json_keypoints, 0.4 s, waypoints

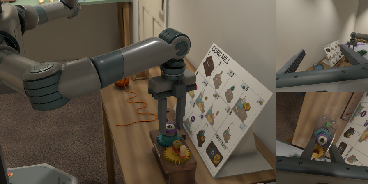R 583 -558 140, 0 1 -100, 97 26 0, 45. L 499 158 469, 68 -73 -7, -72 -68 12, 128. Base. Camera 320 -1430 727, 17 87 -46, 98 -20 -2
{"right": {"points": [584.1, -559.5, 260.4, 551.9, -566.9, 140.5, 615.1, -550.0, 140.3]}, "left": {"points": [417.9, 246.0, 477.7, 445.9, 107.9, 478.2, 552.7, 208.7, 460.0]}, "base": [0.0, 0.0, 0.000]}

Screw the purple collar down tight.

{"right": {"points": [574.7, -558.0, 260.1, 554.0, -535.7, 140.3, 595.5, -577.4, 139.8]}, "left": {"points": [417.6, 246.2, 477.9, 445.6, 108.0, 478.3, 552.4, 208.9, 460.1]}}
